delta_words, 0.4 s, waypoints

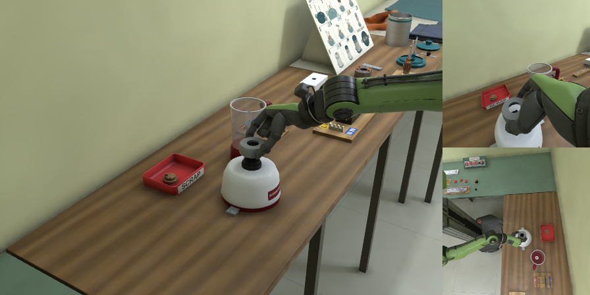R 70 525 963, -62 76 -18, -29 0 96, 35, tips 15 13 124, 15 81 125, 6 45 63, -11 43 55. Base. Camera 656, 0 48 88, 100 0 0

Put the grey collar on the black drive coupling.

R left 1 down 3 near 3 tipaway 0 close 15t501519497i502480497m500500500r500500500
